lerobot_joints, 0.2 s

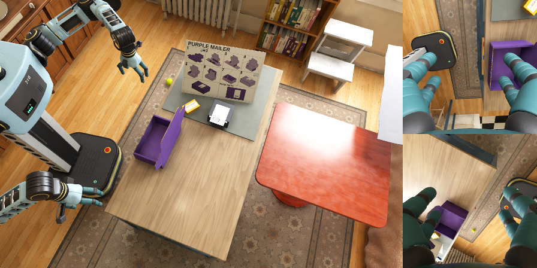R joints 79 65 -50 99 -94 107 15, 477 -351 1124, 25 7 -97, -93 -25 -26, 86, tips 19 -51 131, 19 51 131, -19 51 131, -19 -51 131. L joints 112 51 -95 96 -74 101 33, 458 238 1103, 0 0 -100, 98 -22 0, 86, tips 19 51 131, 19 -51 131, -19 -51 131, -19 51 131. Torso joints 693. Base. Camera 868 -459 2094, -4 43 -90, 98 21 5
{"right_j1.pos": 79.4, "right_j2.pos": 65.5, "right_j3.pos": -50.3, "right_j4.pos": 98.5, "right_j5.pos": -94.3, "right_j6.pos": 106.5, "right_j7.pos": 14.6, "right_grip.pos": 77, "right_thumb_x.pos": 18.6, "right_thumb_y.pos": -50.9, "right_thumb_z.pos": 130.9, "right_index_x.pos": 18.6, "right_index_y.pos": 51.0, "right_index_z.pos": 131.0, "right_middle_x.pos": -18.6, "right_middle_y.pos": 50.9, "right_middle_z.pos": 131.0, "right_ring_x.pos": -18.6, "right_ring_y.pos": -51.3, "right_ring_z.pos": 131.1, "left_j1.pos": 112.0, "left_j2.pos": 51.3, "left_j3.pos": -95.4, "left_j4.pos": 95.9, "left_j5.pos": -74.4, "left_j6.pos": 100.8, "left_j7.pos": 32.7, "left_grip.pos": 77, "left_thumb_x.pos": 18.7, "left_thumb_y.pos": 51.2, "left_thumb_z.pos": 131.4, "left_index_x.pos": 18.6, "left_index_y.pos": -51.1, "left_index_z.pos": 130.9, "left_middle_x.pos": -18.6, "left_middle_y.pos": -51.2, "left_middle_z.pos": 130.8, "left_ring_x.pos": -18.6, "left_ring_y.pos": 51.2, "left_ring_z.pos": 131.3, "t1.pos": 693.0, "forward.pos": 0.0, "left.pos": 0.0, "turn_left.pos": 0.0}

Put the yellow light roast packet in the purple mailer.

{"right_j1.pos": 79.4, "right_j2.pos": 65.4, "right_j3.pos": -50.4, "right_j4.pos": 98.3, "right_j5.pos": -94.4, "right_j6.pos": 106.5, "right_j7.pos": 14.5, "right_grip.pos": 77, "right_thumb_x.pos": 18.6, "right_thumb_y.pos": -51.5, "right_thumb_z.pos": 130.5, "right_index_x.pos": 18.6, "right_index_y.pos": 51.5, "right_index_z.pos": 130.5, "right_middle_x.pos": -18.6, "right_middle_y.pos": 51.2, "right_middle_z.pos": 131.0, "right_ring_x.pos": -18.6, "right_ring_y.pos": -51.4, "right_ring_z.pos": 130.9, "left_j1.pos": 112.0, "left_j2.pos": 51.1, "left_j3.pos": -95.4, "left_j4.pos": 95.6, "left_j5.pos": -74.4, "left_j6.pos": 100.8, "left_j7.pos": 32.5, "left_grip.pos": 77, "left_thumb_x.pos": 18.7, "left_thumb_y.pos": 50.8, "left_thumb_z.pos": 131.3, "left_index_x.pos": 18.6, "left_index_y.pos": -50.9, "left_index_z.pos": 131.0, "left_middle_x.pos": -18.6, "left_middle_y.pos": -50.9, "left_middle_z.pos": 130.9, "left_ring_x.pos": -18.6, "left_ring_y.pos": 51.1, "left_ring_z.pos": 131.3, "t1.pos": 693.0, "forward.pos": 19.0, "left.pos": 51.7, "turn_left.pos": -3.9}
